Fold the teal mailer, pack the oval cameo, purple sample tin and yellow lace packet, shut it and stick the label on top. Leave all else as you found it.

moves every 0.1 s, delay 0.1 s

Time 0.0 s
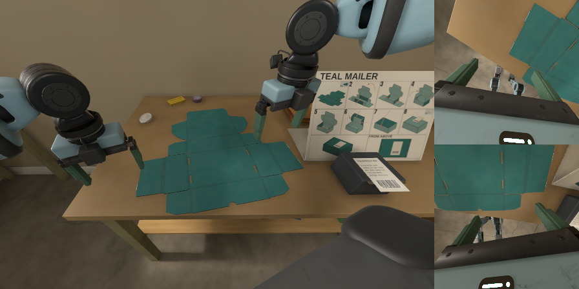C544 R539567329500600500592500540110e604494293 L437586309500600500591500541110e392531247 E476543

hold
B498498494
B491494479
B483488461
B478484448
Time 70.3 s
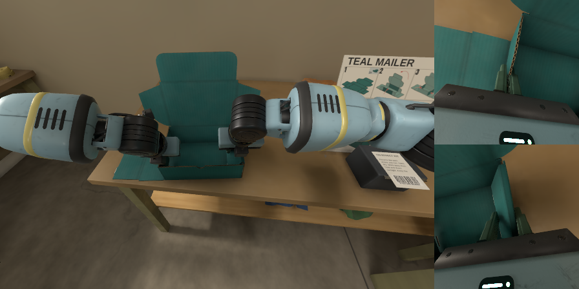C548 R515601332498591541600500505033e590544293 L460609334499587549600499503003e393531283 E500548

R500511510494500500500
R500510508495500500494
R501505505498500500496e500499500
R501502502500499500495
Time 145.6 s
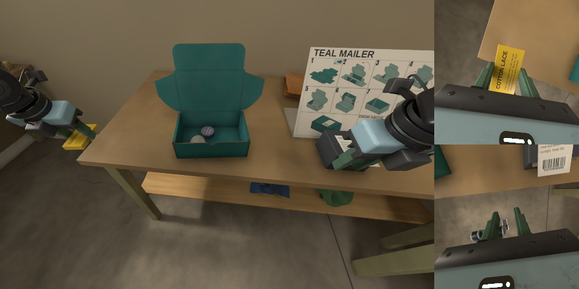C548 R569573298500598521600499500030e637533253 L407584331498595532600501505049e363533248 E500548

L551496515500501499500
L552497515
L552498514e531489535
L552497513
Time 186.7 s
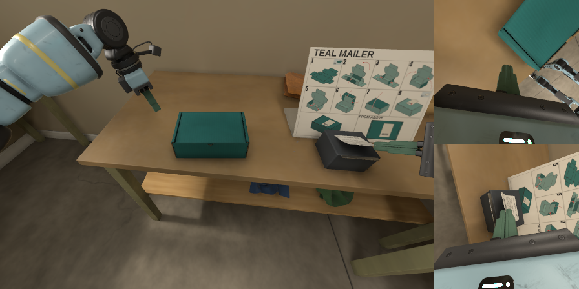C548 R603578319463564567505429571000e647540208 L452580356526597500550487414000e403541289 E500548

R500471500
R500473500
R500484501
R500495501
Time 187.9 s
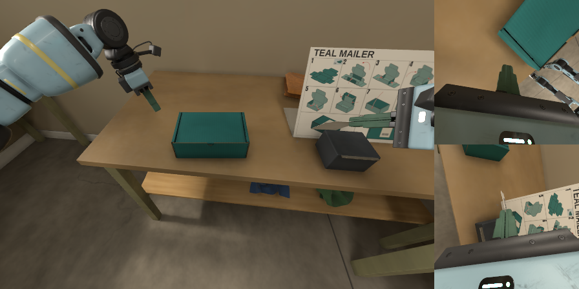C548 R579566326461564566504430571000e647542226 L452580356526597500550487414000e403541289 E500548

R448498515500498500500e485499550
R448499516
R449497517500499500500
R449498515500498500500
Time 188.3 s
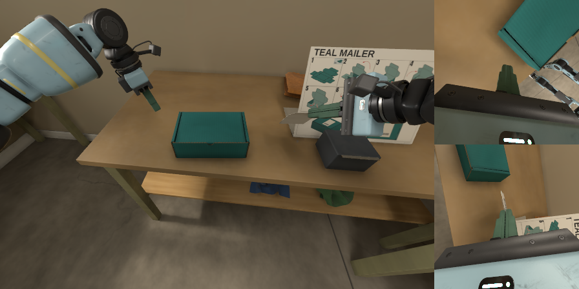C548 R556564333460564565502430571000e640542247 L452579356526597500550487414000e403541289 E500548

R449498515
R449498516500498500500e468499543
R449498516e465496540
R449498516500499500500e462498538
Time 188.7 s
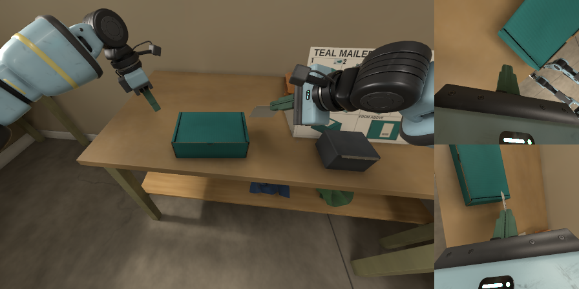C548 R534564340458565564500430571000e627543268 L452580356526597500550487414000e403541289 E500548

R449499516501498500500e459499535
R449498516e458497531
R449497515500498501500e455495528
R453498514
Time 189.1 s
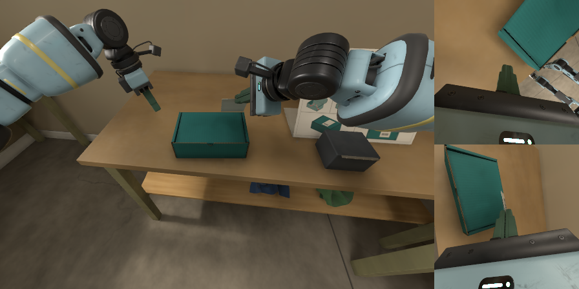C548 R511563346457564563498429571000e609541284 L452580356526597501550487414000e403541289 E500548

R471500508
R490499502
hold
hold
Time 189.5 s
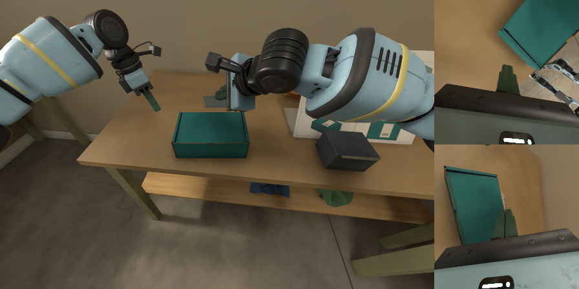C548 R501562349456564562498430571000e597540290 L452580356526597500550487414000e403541289 E500548

hold
hold
R501508500
R501516499
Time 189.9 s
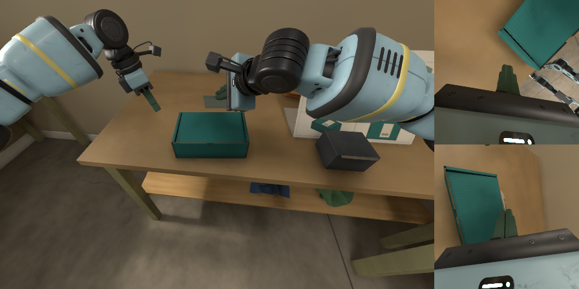C548 R501563349456564563498430571000e597541290 L452580356526597500550487414000e403541289 E500548

R501520499501500499500
R500518498
R500516495
R500513492 L503500500
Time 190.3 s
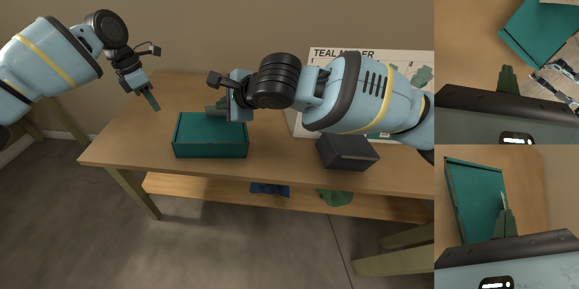C548 R501571348456564563498429570000e598545290 L452580356526597500550487414000e403541289 E500548

R501512490 L520502502501502499500
R501511489 L539504504501504498500
R501512490 L549505504501505498500
R500513492 L549504504501505498500e532499509
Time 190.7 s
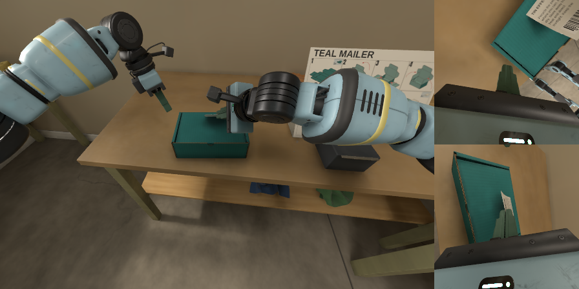C548 R502577344456564563498429570000e600549289 L466581357528596500545487412000e412542292 E500548

R500514493 L548505504502505497500e532498509
R500514494 L547504504502505497500
R500515495e501505499 L547505504502505497500
R500513497 L545507504502505497500
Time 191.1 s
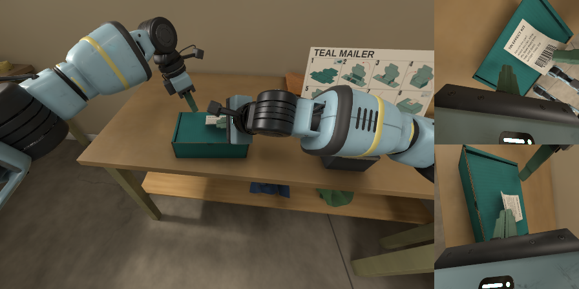C548 R502582341456564563498429570000e601552288 L484583359531595500538488408000e423542295 E500548

R500508498 L538514503501504498500
L529519503501503499500
L515517502
L504511501
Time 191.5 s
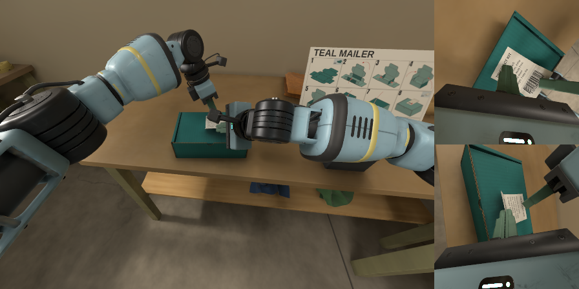C548 R501585340456564563498429570000e601553288 L499589360534594500533488406000e438544296 E500548

R500500500 L500509500500500499500
L500508500
L500506500
L500506500
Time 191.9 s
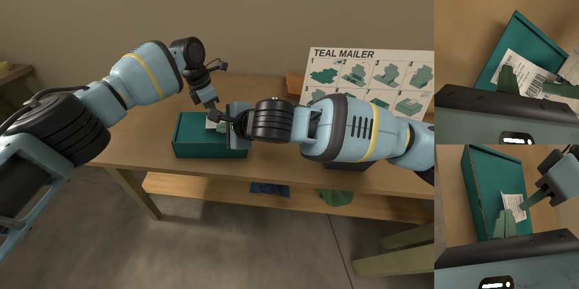C548 R502585341456564563498429570000e601553288 L500591361535594500532488406000e439546297 E500548

hold
hold
R500500500500500500516
hold
hold
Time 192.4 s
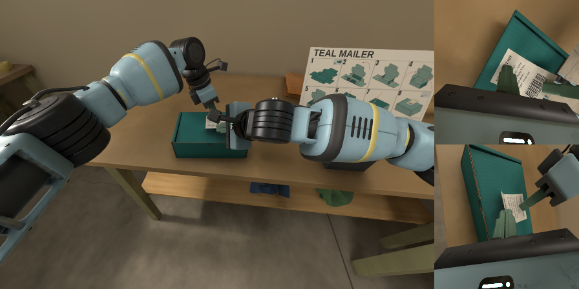C548 R501585341456564563498429570010e601553288 L500591361534594500532489406000e439546297 E500548

hold
R502499497
R504496490
R505493486
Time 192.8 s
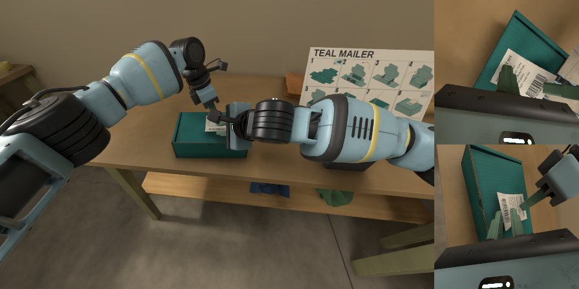C548 R502584340456564563498429570016e601553288 L500591361535594500532489406000e439546297 E500548

R505492485
R514491486
R529490488
R540489490 L500502497
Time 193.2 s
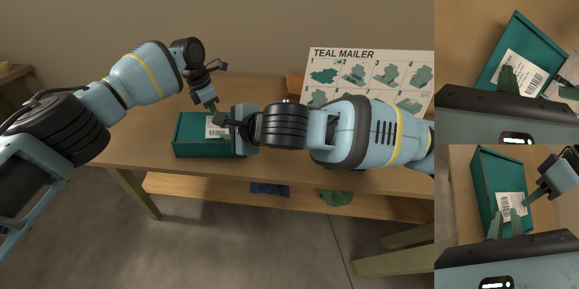C548 R506581333456564563498429570016e606552285 L500591361535594500532489406000e439546296 E500548

R542489490e538489472 L500496491
R542489490e537488469 L500492483
R542488489 L499493478
R532491492 L499499481
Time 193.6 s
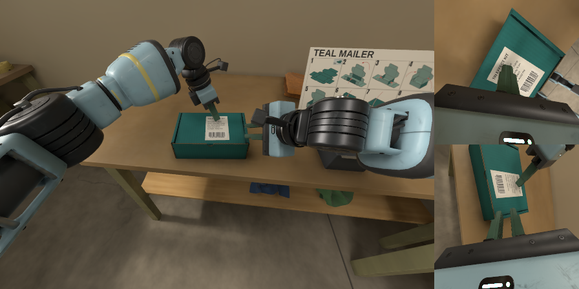C548 R526576328456564563498429570016e626547270 L500589356534594500533488406000e432547296 E500548

R515496497 L499505490
L499509497
L500510499e499501500
L501506498
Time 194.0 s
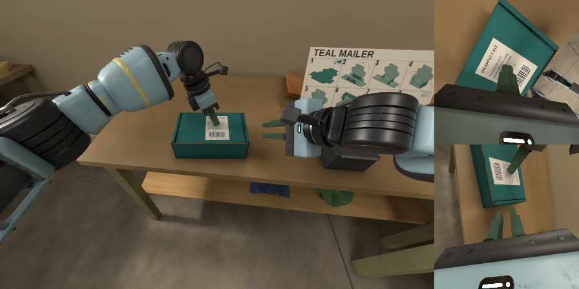C548 R532574326456564563498429570016e629546266 L500591351534594500533488406000e429549296 E500548

hold
L500501496
L500495490
L500492483
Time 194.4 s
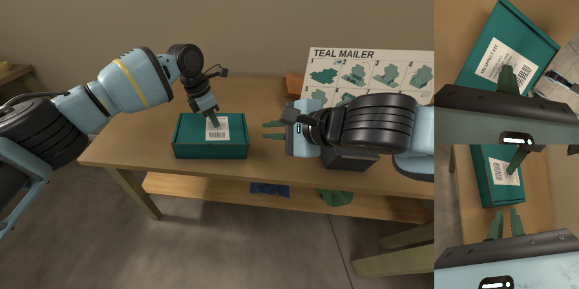C548 R532574327456564563498429570016e629546266 L500592351534594500532488406000e428548296 E500548

L500493478
L500499481
L500505490500500500500
R500500500 L500508497
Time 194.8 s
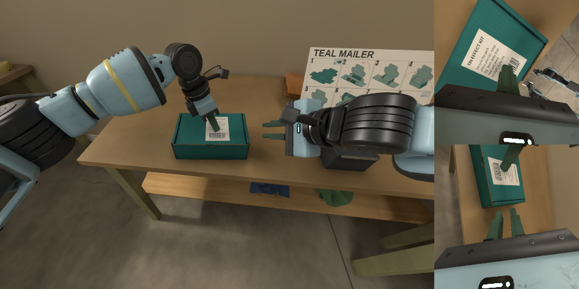C548 R532574327456564563498429570016e629546266 L500590343534594500532488406000e422548295 E500548

L500509499
L500506499
L500504499
hold
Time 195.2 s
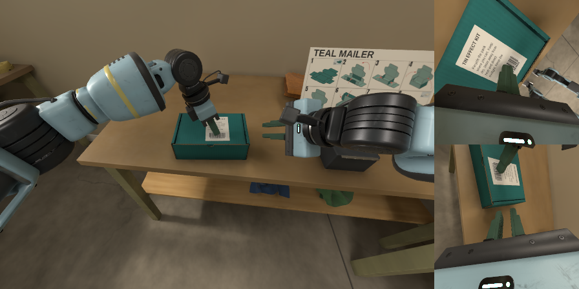C548 R532574326456564563498429570016e629546266 L500592342535594501533489406000e421550294 E500548

hold
R506495499500500500534 L495487497500499501540
R511489497 L490471495500498502540
R514485496 L482465492501496502540e483479497
R514485496 L473472488501494502529e474482494
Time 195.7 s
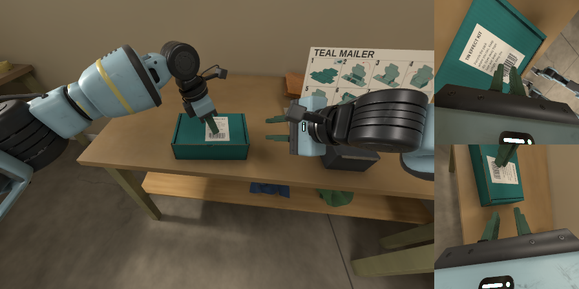C548 R535571325456564563498429570045e631544263 L497584340533594502535490407028e417545294 E500548

R513487497 L465478485501492503500e466488489
R513487497 L461482483502491503500e463490486
R513486497 L459484482502491504500
R513487496 L459485481502491504500
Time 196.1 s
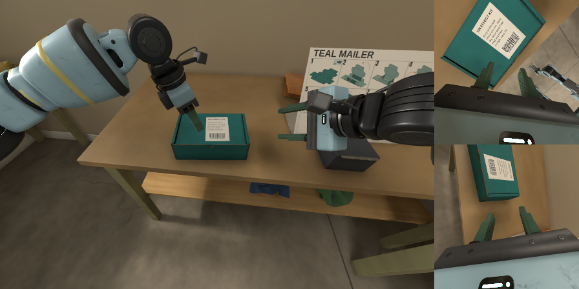C548 R540566324456564563498429570050e634542259 L484576335529595508545493411050e405541290 E500548

R513487497 L459484481502491504500
R514487497 L458485481501491504500
R514487496 L458484482501491504500
R512487496 L461486483502492504500e473490478
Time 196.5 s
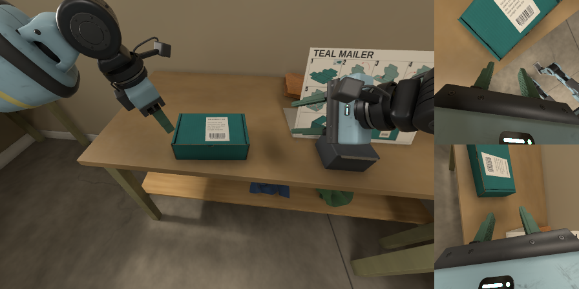C548 R546560323456564563498429570050e637540253 L466569326522597514557499418050e390538281 E500548

R507492498 L476491489501495502500e483492485
L492497496500498501500
hold
hold
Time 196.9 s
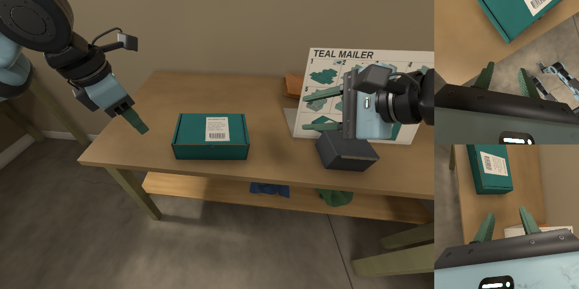C548 R549557322456564563497429570050e639539250 L455565321517597517564502423050e382535275 E500548

hold
hold
hold
hold
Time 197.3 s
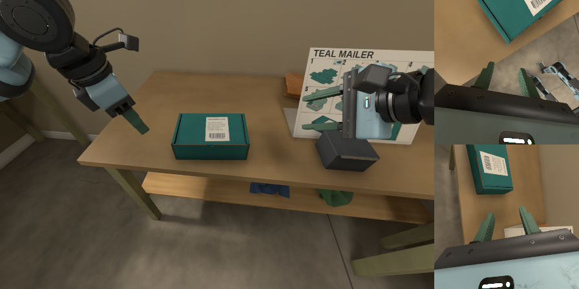C548 R549557322456564563498429570050e639539250 L455565321517597517564503423050e382535275 E500548

hold
hold
hold
hold
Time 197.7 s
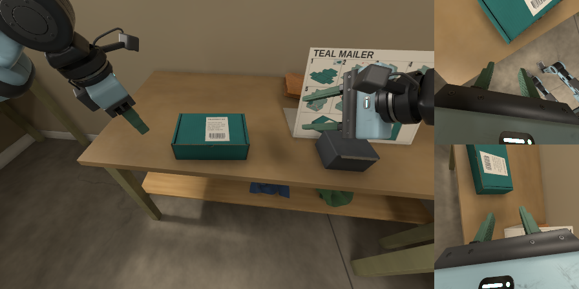C548 R549557322456564563498429570050e639539250 L455565321517597517564503423050e382535275 E500548

hold
hold
hold
hold
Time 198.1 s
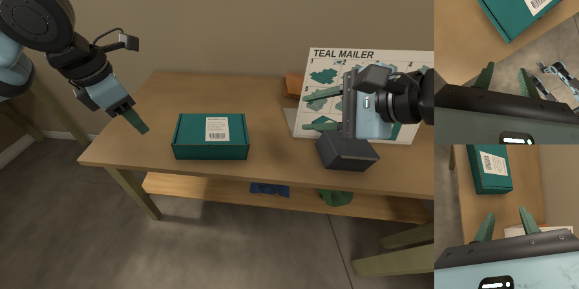C548 R549557322456564563498429570050e639539250 L455565321517597517564503423050e382535275 E500548

done
